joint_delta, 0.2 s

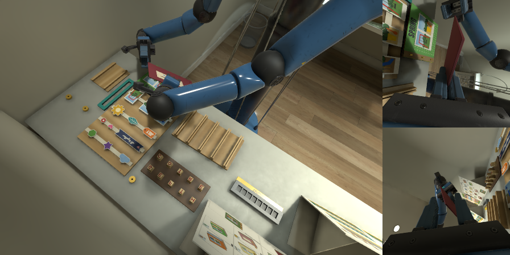R joints 52 6 58 -81 110 -25, 422 -316 191, 59 76 28, 21 19 -96, 36. L joints -27 36 51 53 -109 141, 432 -151 212, -66 -51 -54, -62 -2 78, 7. Torso joints 796. Base. Camera 759 201 788, -38 -26 -89, -69 72 8

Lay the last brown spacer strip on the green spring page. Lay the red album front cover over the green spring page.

R499501498501500499500 L519506443596520626494 B500500500
